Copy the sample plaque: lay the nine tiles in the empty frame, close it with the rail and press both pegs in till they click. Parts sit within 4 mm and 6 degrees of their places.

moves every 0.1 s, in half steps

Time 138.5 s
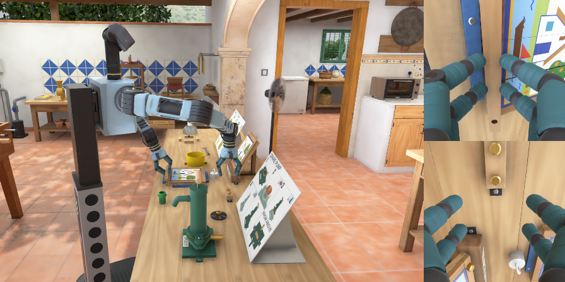C517 R521649615500600500400500493065t519459631i519541631m481541631r481459631e488562554 L438664657539592503592461507013t518512631i519484631m481485631r481514630e380598721

L497500503
R496498502
hold
hold
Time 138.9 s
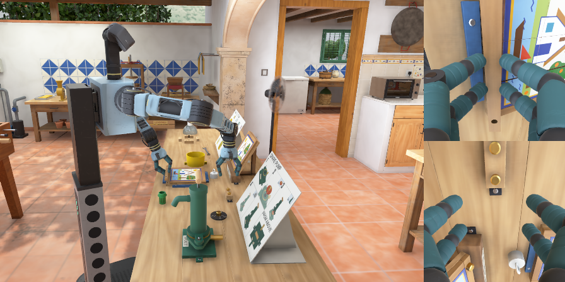C517 R521649616500600500400500493065t519459631i519541631m481541631r481459631e488562554 L438665658539592503592461507012t518512631i519484631m481485631r481514630e380598721

hold
L499500502
L499504502
L502508501503502500500e508496499
L500512500e514494499
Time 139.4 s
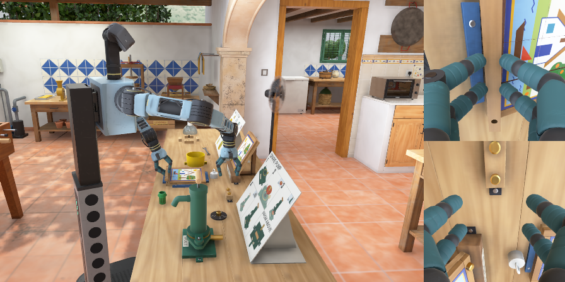C517 R521649616500600500400500493065t519459631i519541631m481541631r481459631e488562554 L439665658539592503592461506012t518512631i519484631m481485631r481514630e380597721

L500512500e516492500
L497512500e514492502
L499512502e514490502
L499510502e514492502
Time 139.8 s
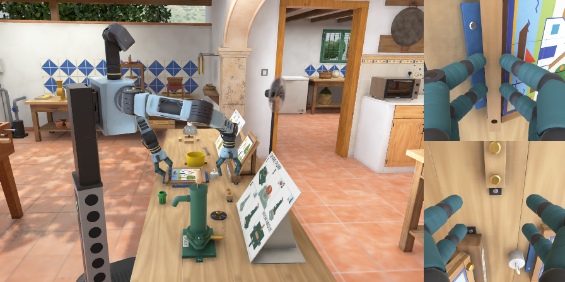C517 R521649616500600500400500493065t519459631i519541631m481541631r481459631e488562554 L439668658539592503592461505012t518512631i519484631m481485631r481514630e383596721

L497510500e511494502
L498506499e510494501
L498506499e508494499
Le506496500
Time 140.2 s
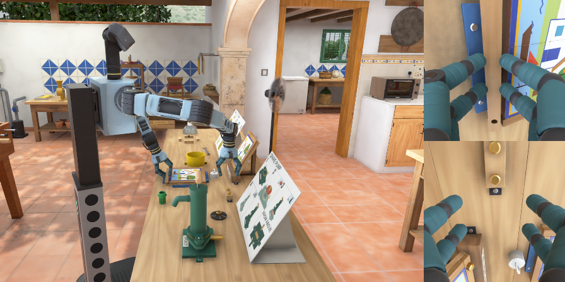C517 R521649616500600500400500493065t519459631i519541631m481541631r481459631e488562554 L439669658539592503592461505012t518513631i519484631m481485631r481514630e385595721

hold
hold
R498506499t500512500i500488500m500488500r500512500 Lt500495498i500509497m500508497r500493497
R498514499 Lt500499500i500499500m500499500r500499500
